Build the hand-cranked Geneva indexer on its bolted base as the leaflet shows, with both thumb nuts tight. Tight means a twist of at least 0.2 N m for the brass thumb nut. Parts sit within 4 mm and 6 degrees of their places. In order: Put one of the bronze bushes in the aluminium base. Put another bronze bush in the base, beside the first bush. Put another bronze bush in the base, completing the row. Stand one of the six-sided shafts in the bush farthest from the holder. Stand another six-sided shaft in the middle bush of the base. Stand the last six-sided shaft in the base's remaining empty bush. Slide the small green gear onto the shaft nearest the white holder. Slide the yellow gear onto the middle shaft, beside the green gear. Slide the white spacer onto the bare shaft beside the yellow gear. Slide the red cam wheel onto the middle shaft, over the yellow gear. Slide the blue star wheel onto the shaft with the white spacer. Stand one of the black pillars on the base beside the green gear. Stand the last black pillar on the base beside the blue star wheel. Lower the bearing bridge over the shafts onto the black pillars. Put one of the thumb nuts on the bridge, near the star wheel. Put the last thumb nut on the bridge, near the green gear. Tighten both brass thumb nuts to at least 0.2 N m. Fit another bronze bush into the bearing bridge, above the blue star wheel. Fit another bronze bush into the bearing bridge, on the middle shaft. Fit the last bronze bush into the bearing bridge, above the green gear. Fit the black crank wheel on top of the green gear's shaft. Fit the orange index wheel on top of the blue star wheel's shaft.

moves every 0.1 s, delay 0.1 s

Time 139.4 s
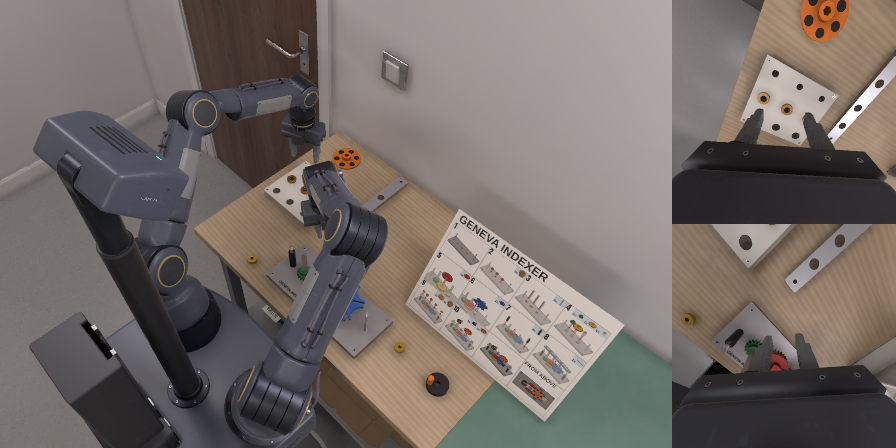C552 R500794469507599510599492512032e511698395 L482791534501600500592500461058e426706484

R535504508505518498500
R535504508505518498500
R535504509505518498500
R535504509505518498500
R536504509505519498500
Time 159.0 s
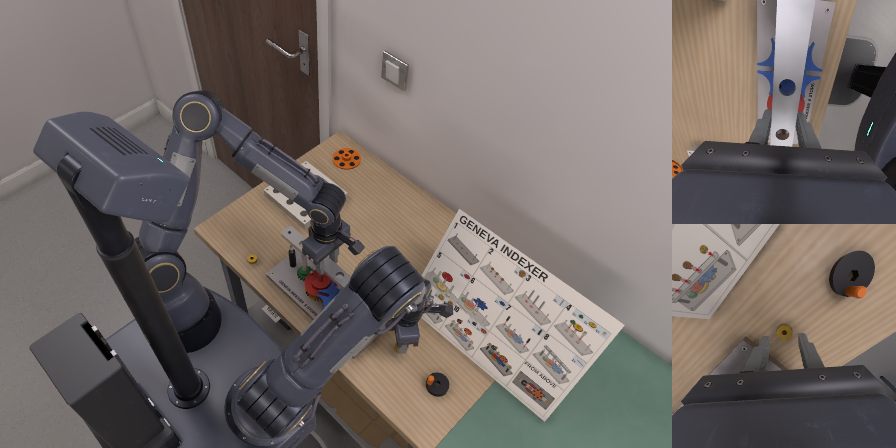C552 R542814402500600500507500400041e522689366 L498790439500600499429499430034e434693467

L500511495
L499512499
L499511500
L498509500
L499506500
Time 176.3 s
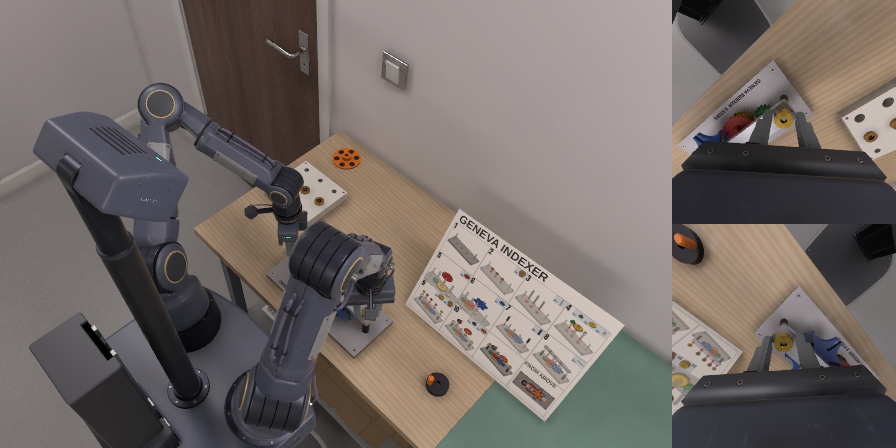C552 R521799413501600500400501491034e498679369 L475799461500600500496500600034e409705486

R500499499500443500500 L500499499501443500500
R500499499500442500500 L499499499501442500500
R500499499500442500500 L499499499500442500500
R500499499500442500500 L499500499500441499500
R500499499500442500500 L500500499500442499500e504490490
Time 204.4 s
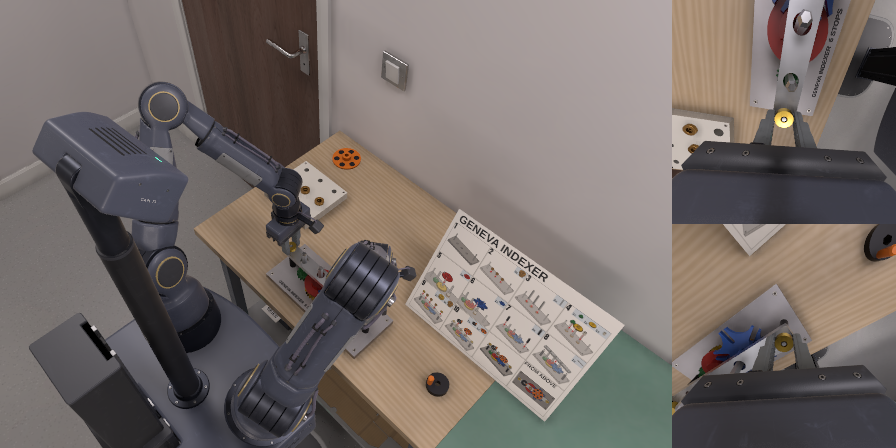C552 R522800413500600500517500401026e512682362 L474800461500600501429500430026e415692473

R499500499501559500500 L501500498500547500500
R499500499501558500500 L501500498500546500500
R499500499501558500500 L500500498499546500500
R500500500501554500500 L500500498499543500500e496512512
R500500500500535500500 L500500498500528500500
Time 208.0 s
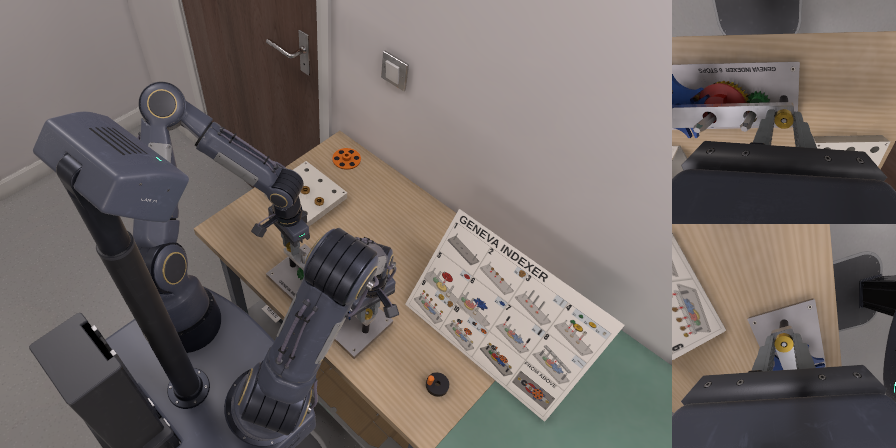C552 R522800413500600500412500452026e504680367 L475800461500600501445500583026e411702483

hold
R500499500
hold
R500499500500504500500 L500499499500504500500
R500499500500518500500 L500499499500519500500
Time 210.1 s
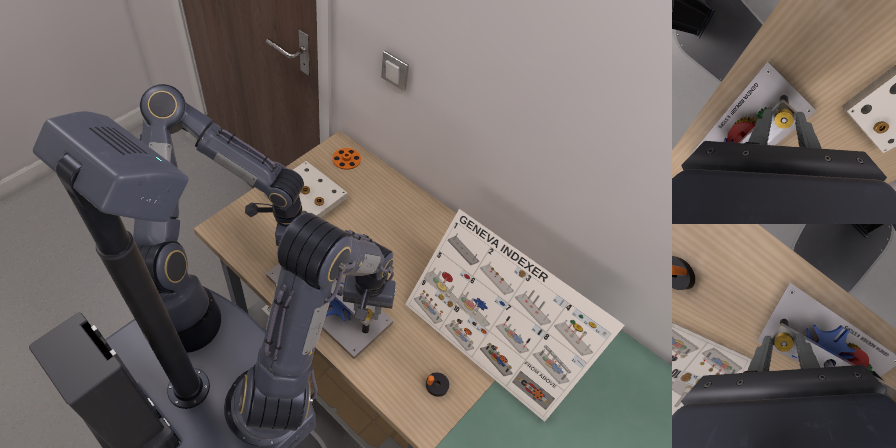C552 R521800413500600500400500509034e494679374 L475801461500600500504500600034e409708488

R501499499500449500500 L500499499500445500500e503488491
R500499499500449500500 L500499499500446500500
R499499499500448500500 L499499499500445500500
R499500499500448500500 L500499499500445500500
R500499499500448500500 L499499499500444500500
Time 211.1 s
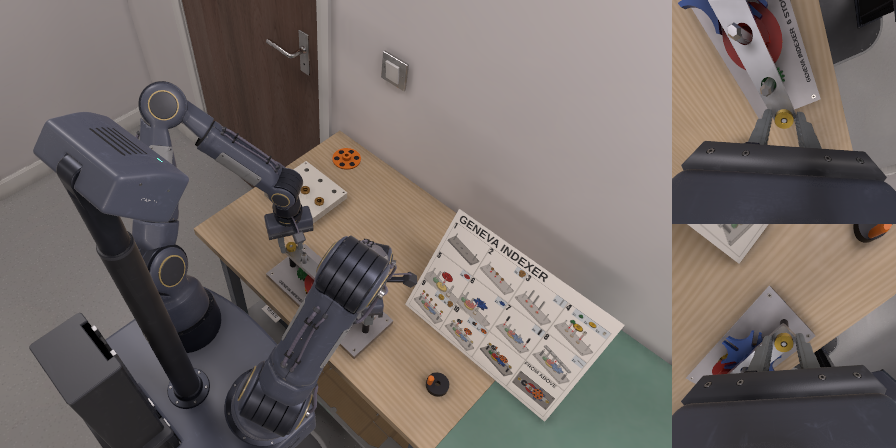C552 R521800413500600500519500402034e508681364 L475800461500600500407500464034e413695476

L499500500500488500500
R499500500501498500500
L499499500500500500500
L500499499
R499499499
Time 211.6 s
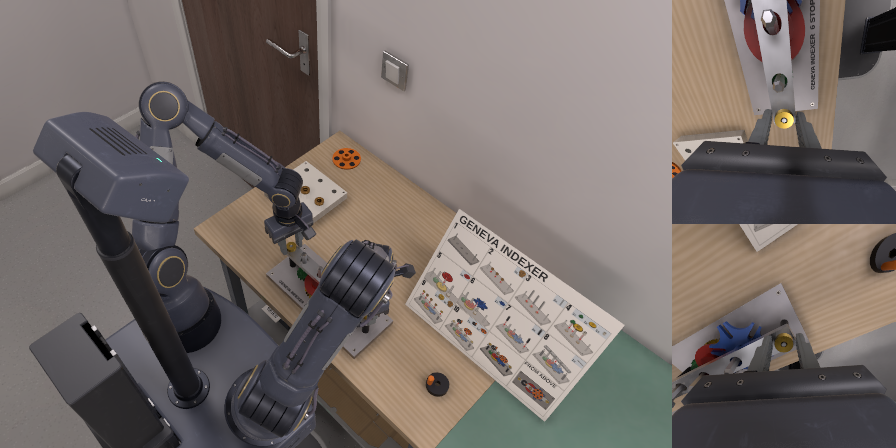C552 R522800413500600501536501407034e510682363 L475800461500600500416500447034e414693474

hold
hold
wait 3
R499488499 L499488499
R500476498 L500477501500499500500
R509469492 L504473513500496500500
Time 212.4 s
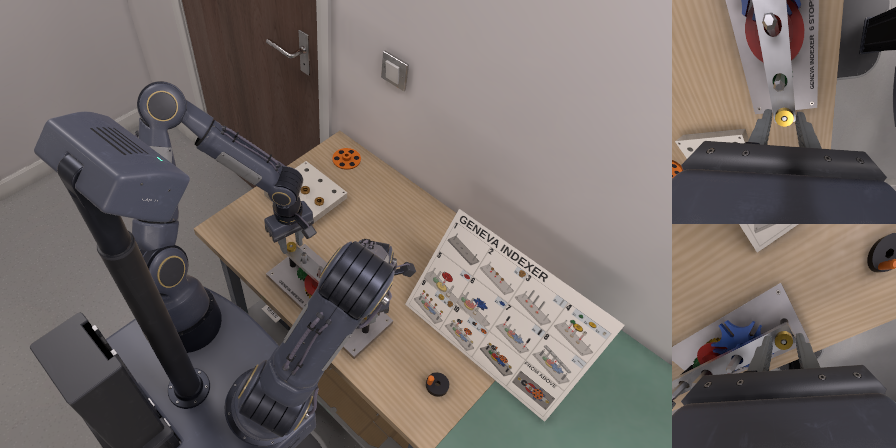C552 R522797413500600501536501407034e510681362 L475797461500600500415500447034e414692473

R520470485 L508478528500492500508e492501502
R533481477499500500500 L512487542500487500500e498508510
R542493471 L515495550500485500500
R546499468 L516499555500484500500
R542501469 L516500554500484500500
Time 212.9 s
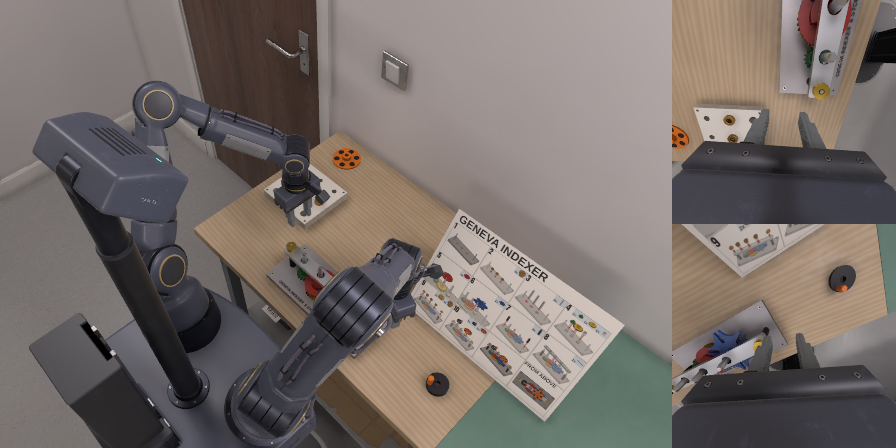C552 R536787402500600500536500407034e508679349 L481790480500600500427500431042e411693475

R528507478 L515500553501484500500
R515512488 L515501552501484500500
R505509496 L514508550501483499500
R501503499 L513518545501484499500
R499500499 L509531531501490500500
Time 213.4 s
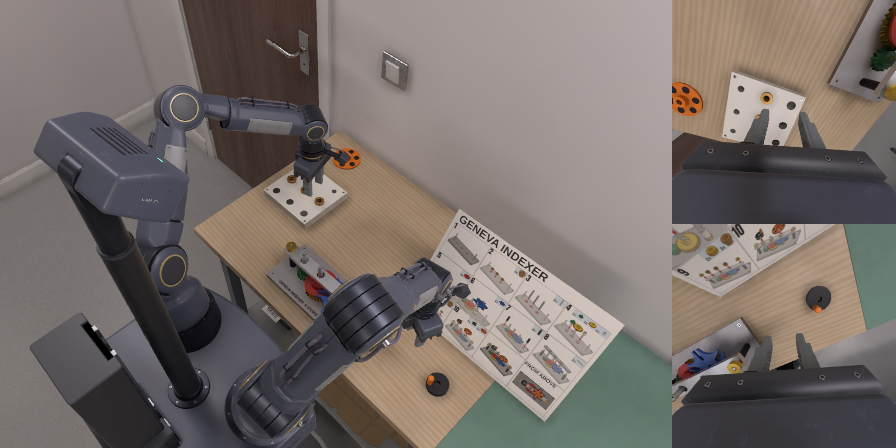C552 R547791395500600500536500407034e512680347 L489792507500600500451500413042e419703483

L505540517
L502538507
L500527502
L500513499
hold
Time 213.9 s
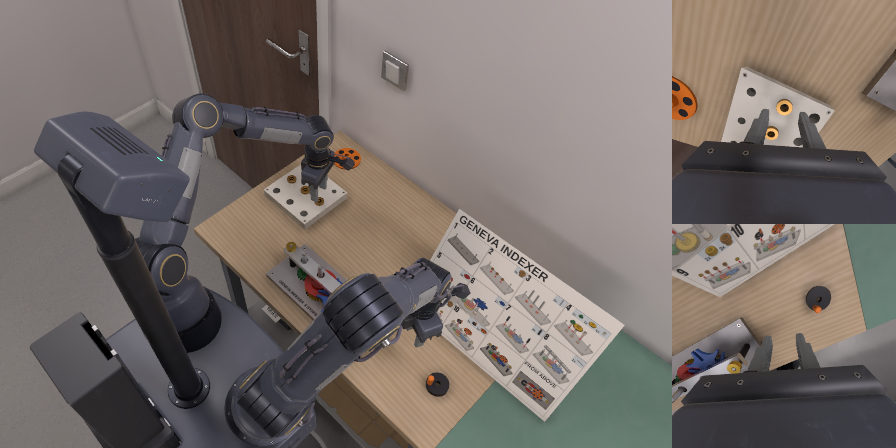C552 R547791394500600500536500407034e512680347 L491809514500600500456500410042e426714489

hold
hold
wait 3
L499508500500499500500
L499517500e502513507
L499519499e502514507
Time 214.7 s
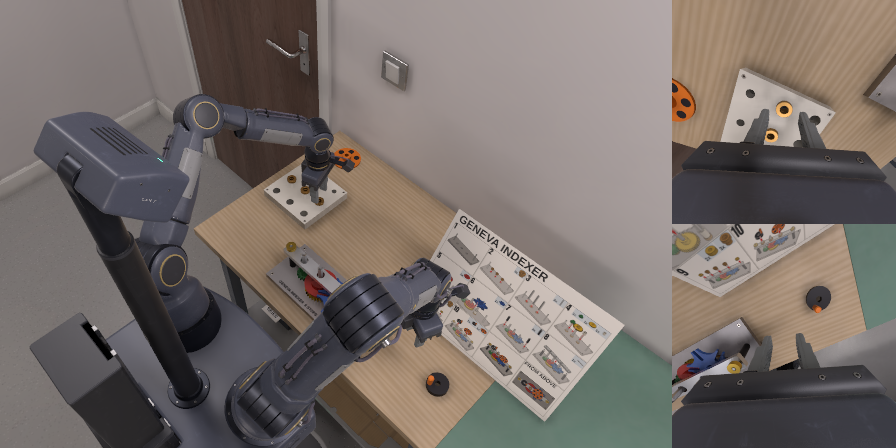C552 R547791394500600500536500407034e512680347 L491810514500600500456500410042e427715489

L500513499499500499460e502509504
L500506499500500499460e502504502
L500503499500500500460
hold
L499500500500500500467
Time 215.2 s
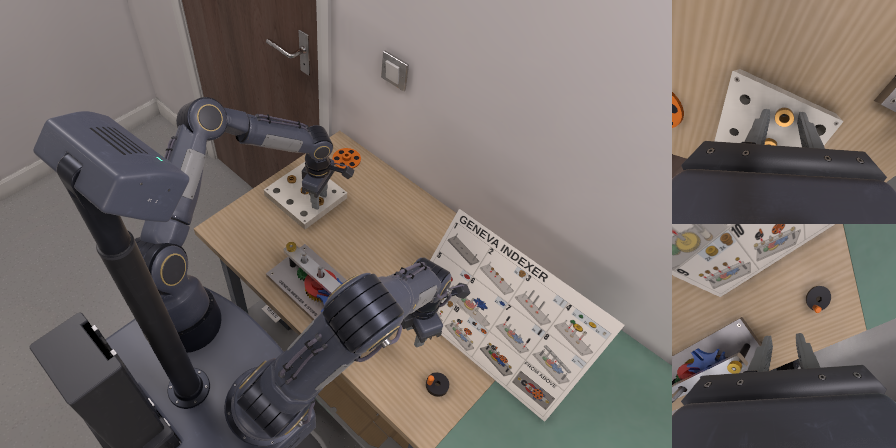C552 R547791394500600500536500407034e512680347 L492817514500600500456500410033e427719491

L499499500
hold
hold
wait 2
L499488499
L500477496
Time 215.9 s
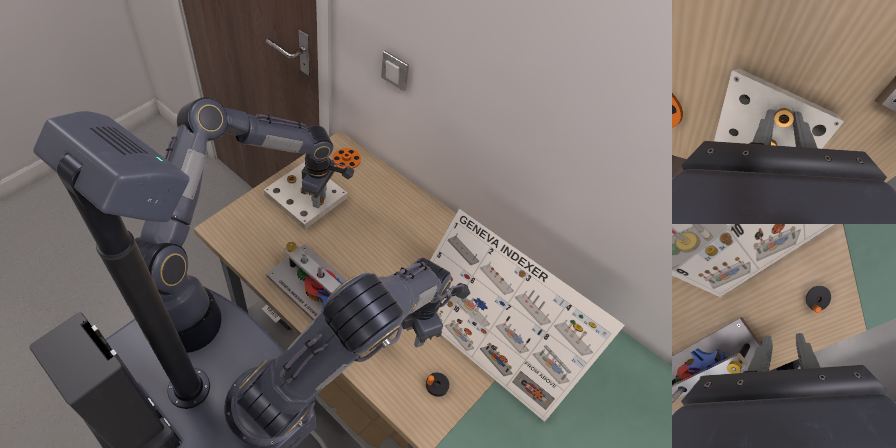C552 R547791394500600500536500407034e512680347 L491817514500600500456500410027e427719491

L504472480
L508475463
L510479452
L511480447
L511482445
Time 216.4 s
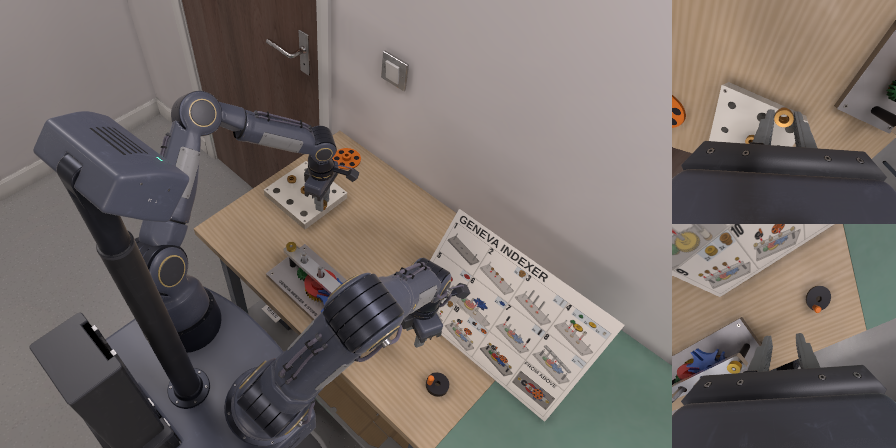C552 R547791394500600500536500407034e512680347 L495805499500600500456500410027e427709486

L511482446
L511482447
L511482447
L511482447e511490485
L511482447
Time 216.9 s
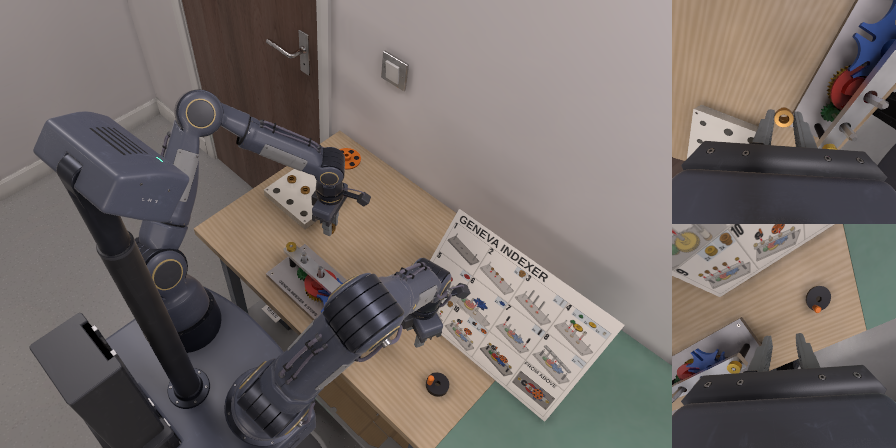C552 R547791394500600500536500407034e512680347 L500795471500600500456500410027e431700476

L511482447
L511483447
L511483447
L511483447
L509485452
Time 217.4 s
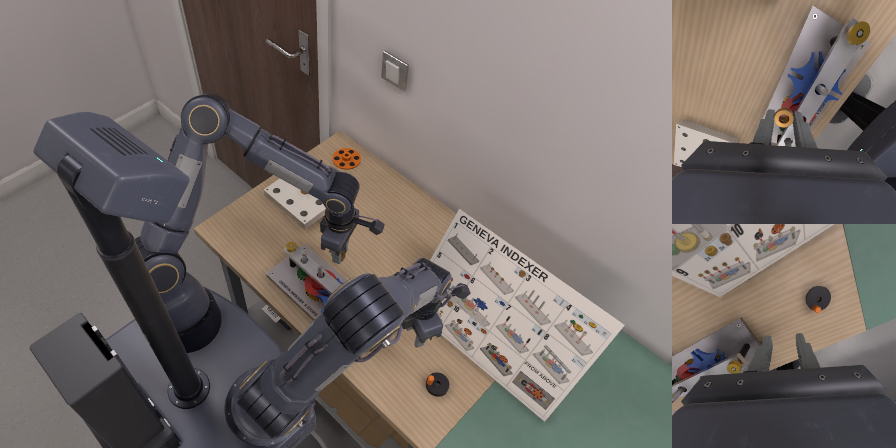C552 R547791394500600500536500407034e512680347 L506787444500600500456500410027e438695466

L508489458
L505500475
L501509491
L499509499
hold
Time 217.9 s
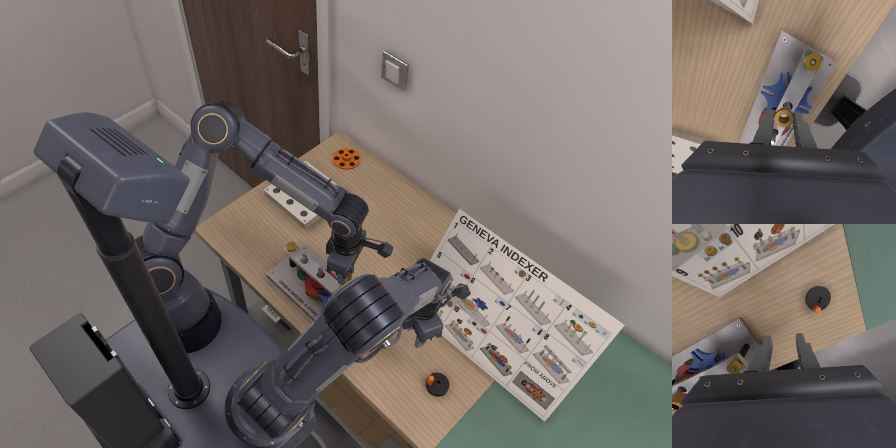C552 R547791394500600500536500407034e512680347 L509786430500600500456500410027e444694460

hold
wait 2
L498499501
hold
L498499501
hold
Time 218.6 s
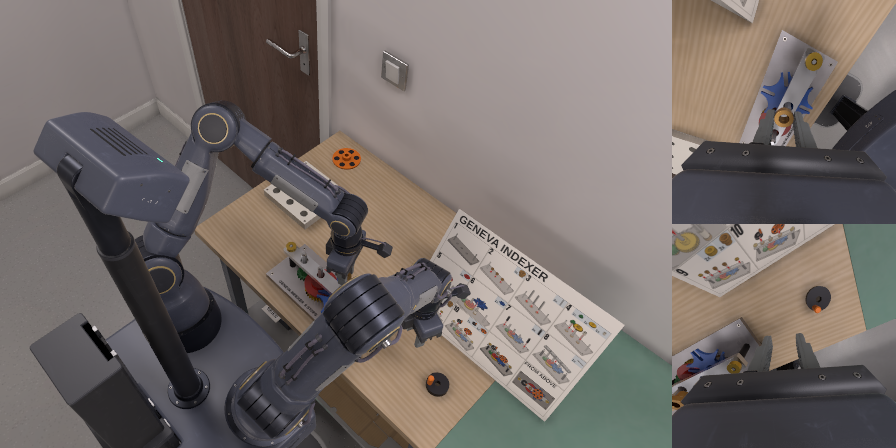C552 R547791394500600500536500407034e512680347 L509786430500600500456500410027e444694460

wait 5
L495503498
L491506496
L492508496
L496509498e502504504
L499509499
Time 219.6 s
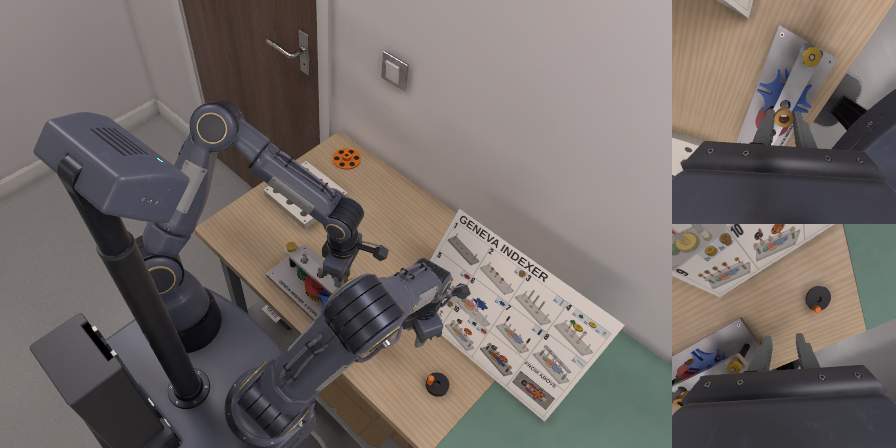C552 R547791394500600500536500407034e512680347 L507788429500600500456500410027e444693460

L499508500
hold
hold
hold
L498509499
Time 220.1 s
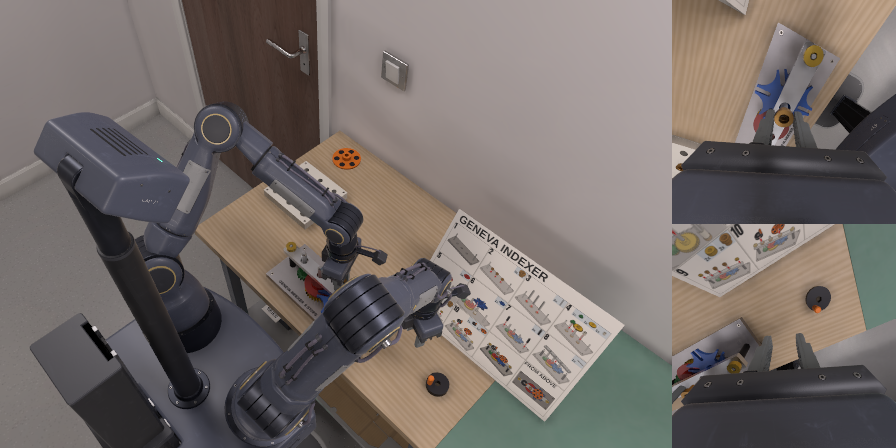C552 R547791394500600500536500407034e512680347 L507792429500600500456500410027e445695461

L497518499
L497519499
L498511500500500499500
L498505500
hold
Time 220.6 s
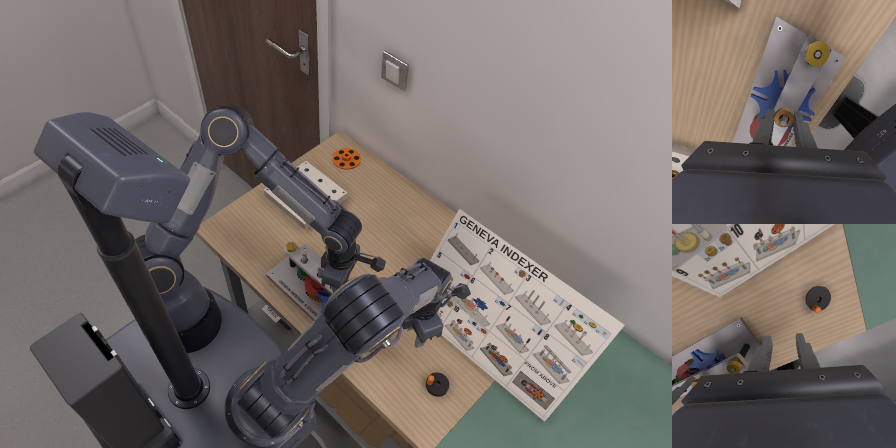C552 R547791394500600500536500407034e512680347 L506798429500600500456500410027e448697461

hold
hold
L499503500
L499507500
hold
hold
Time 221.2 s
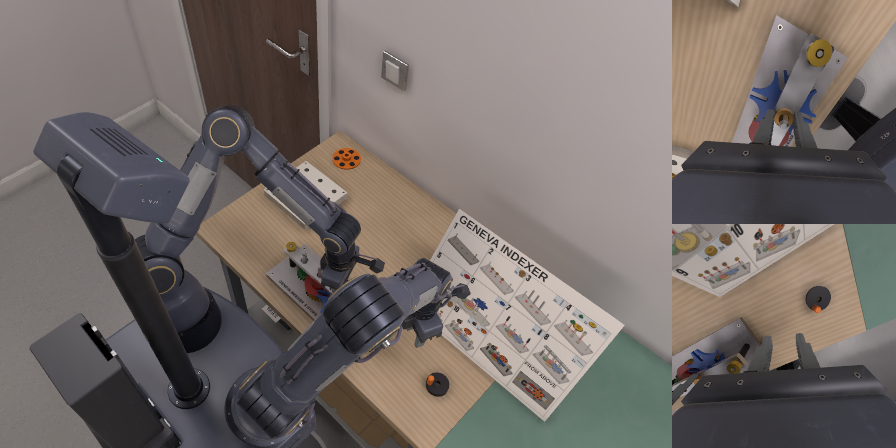C552 R547791394500600500536500407034e512680347 L506800429501600500456500410027e449698461

hold
L499499500500500500510
hold
hold
hold
hold
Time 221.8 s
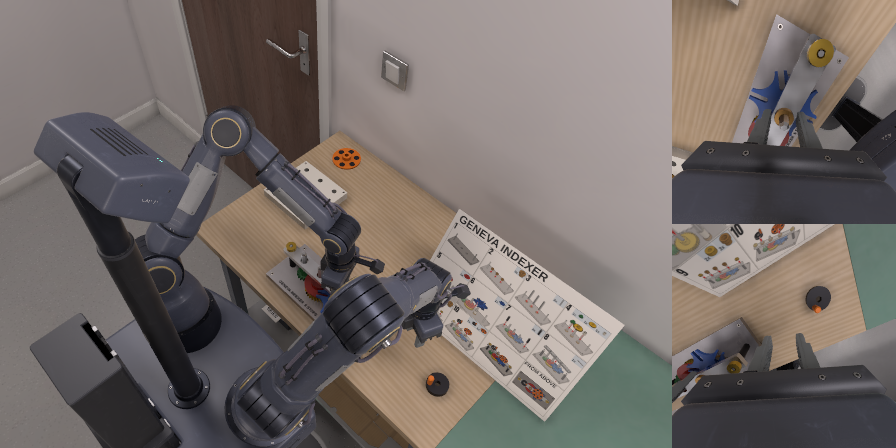C552 R547791394500600500536500407034e512680347 L506801429501600500456500410037e449698461

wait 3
L499486500
L498472501
L496460509
L493459520500500500505
L489472536
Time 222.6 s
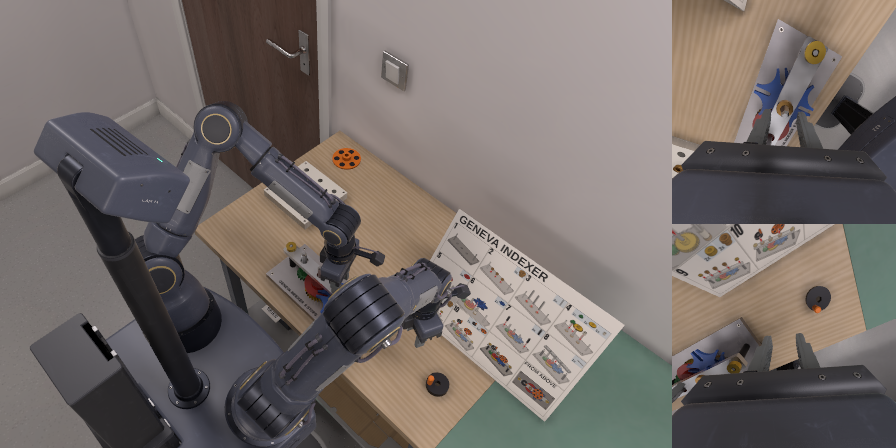C552 R547791394500600500536500407034e512680347 L506791430501600500456500410037e444694461

L485489548
L483498556e473502520
L483500556
L483500556
L483500557
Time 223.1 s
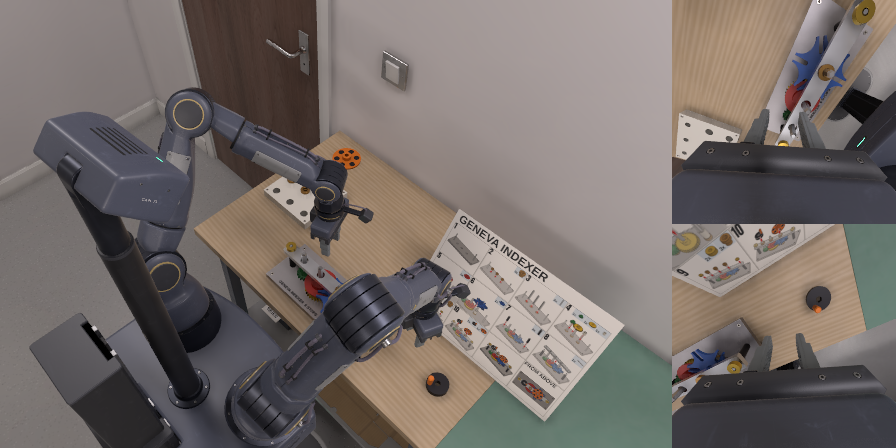C552 R547791394500600500536500407034e512680347 L499784454501600499456500410042e429692469

L483499556
L484499555
L484500555
L483500556
L483500555
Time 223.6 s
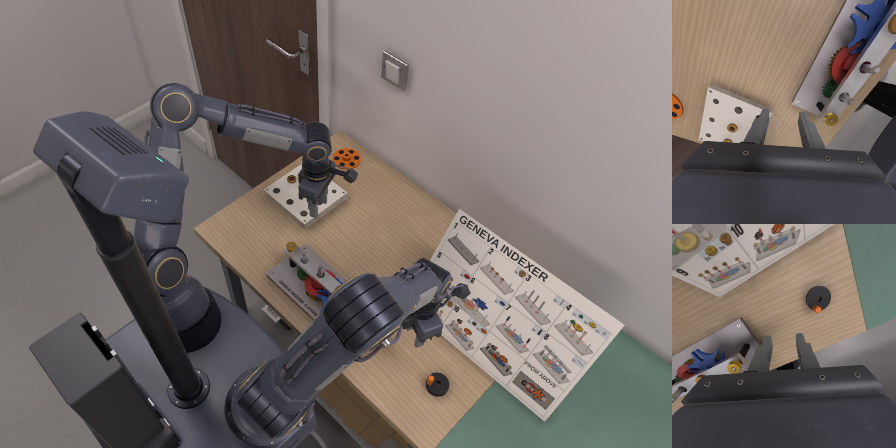C552 R547791394500600500536500407034e512680347 L491784484501600499456500410042e419695475

L484500555e492514515
L484502554e495517516
L484506553e498519517
L486518548
L489531539
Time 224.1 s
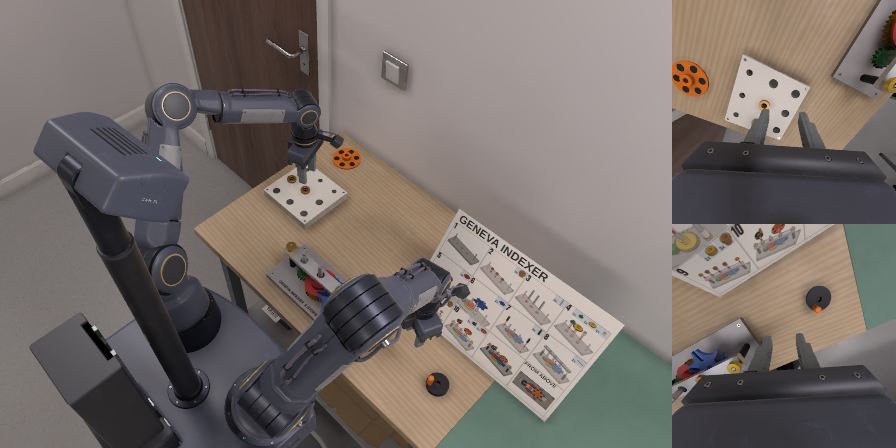C552 R547791394500600500536500407034e512680347 L483785513501600499456500410042e415702483

L492544525
L496549513
L498541504
L500527500
L500513498
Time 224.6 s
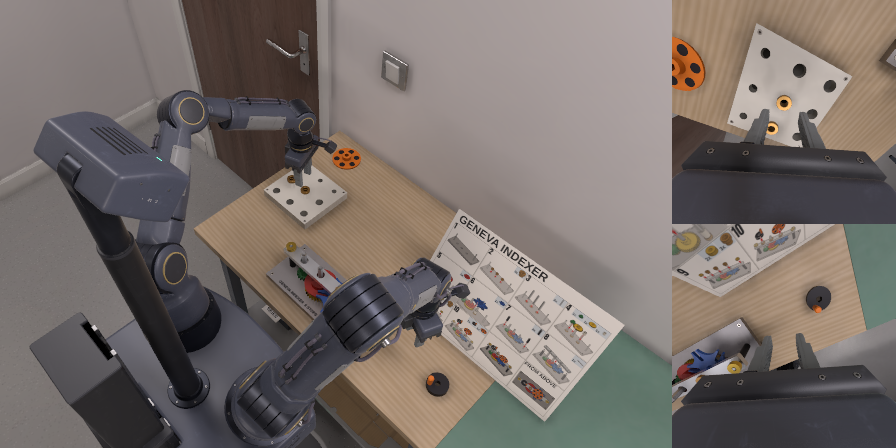C552 R547791395500600500536500407034e512680347 L480806525501600499456500410042e418714491

hold
hold
hold
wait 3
L500499498
hold
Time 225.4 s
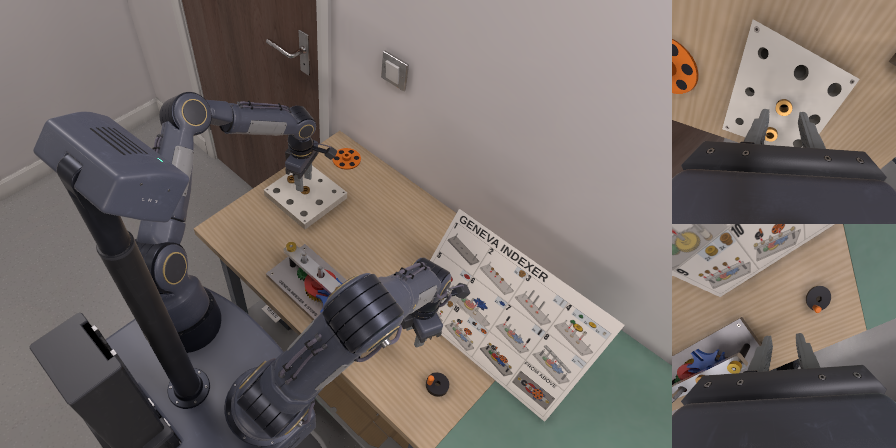C552 R547791394500600500536500407034e512680347 L480809525501600500456500410042e419715491

hold
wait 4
L501507500500500501500
L502515500
L502518499
L500513499501500500460
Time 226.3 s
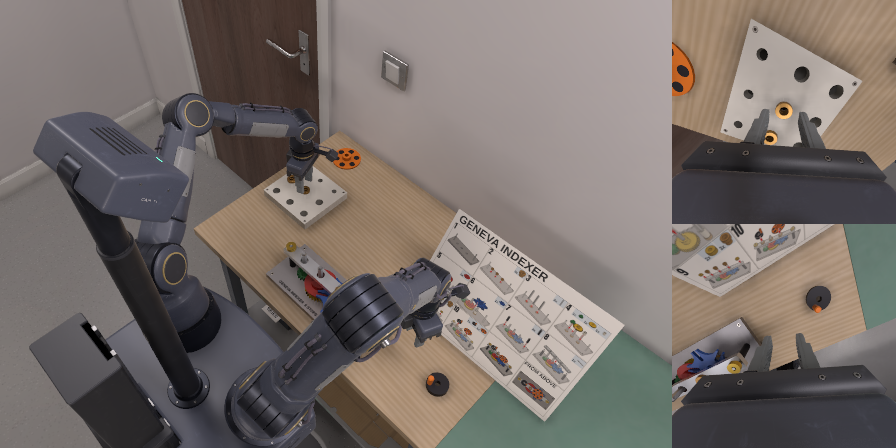C552 R547791394500600500536500407034e512680347 L481812525500600500456499410042e420717492

L499507499501500500460
L499503499500500500460
hold
L500499500500500500468
hold
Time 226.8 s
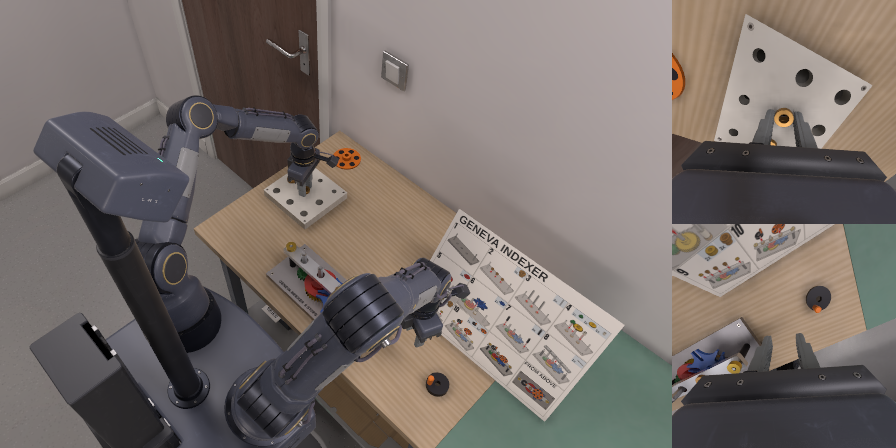C552 R547791394500600500536500407034e512680347 L481817525500600500456500410027e421719493

hold
L499499499
hold
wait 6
L500488499
L500477496
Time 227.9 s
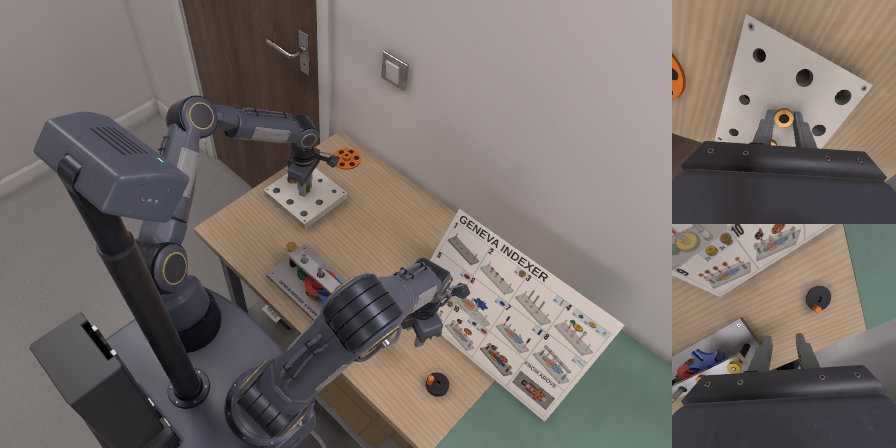C552 R547791394500600500536500407034e512680347 L481816525499600500456500410027e421719493

L503472481
L507476464e497479488
L510479453e499478486
L511481448e501478485
L510482448
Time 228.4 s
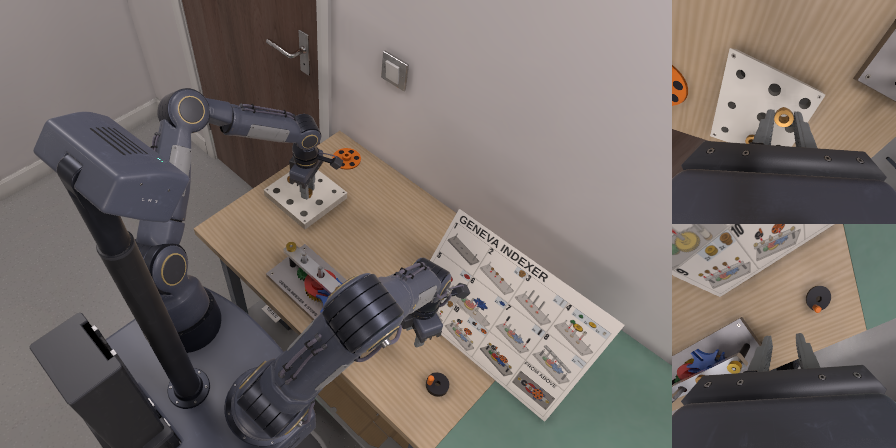C552 R547791394500600500536500407034e512680347 L484804510500600501456500410027e419709487

L510482446
L510482446
L510483448
L510482447
L510482448
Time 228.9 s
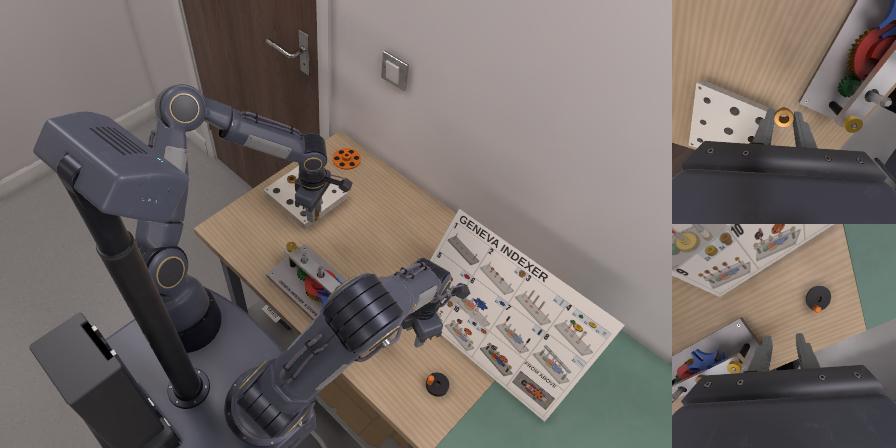C552 R547791394500600500536500407034e512680347 L489796483500600500456500410027e421698478

L510482448
L510482447
L510483447e512493486
L510483449e513495487
L509486453
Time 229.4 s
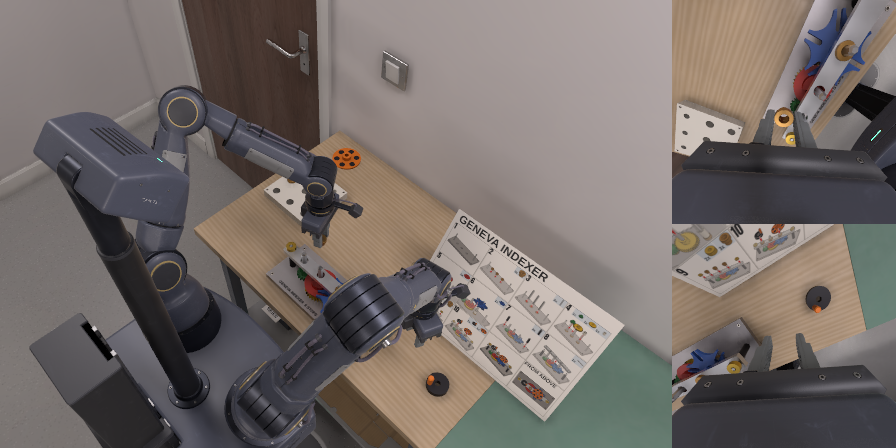C552 R547791394500600500536500407034e512680347 L495787455500600500456500410027e426692469

L507491461
L504501476
L501508490
L499508499
hold
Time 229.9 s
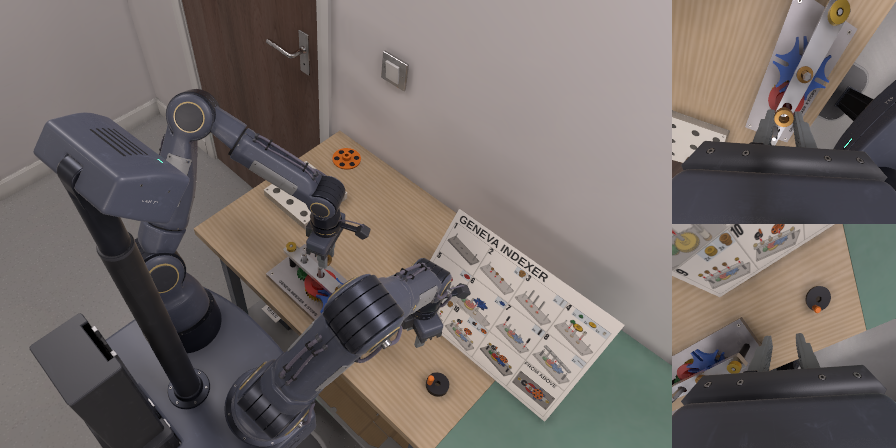C552 R547791394500600500536500407034e512680347 L497786442499600500456500410027e432691465

hold
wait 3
L498500501
hold
hold
hold
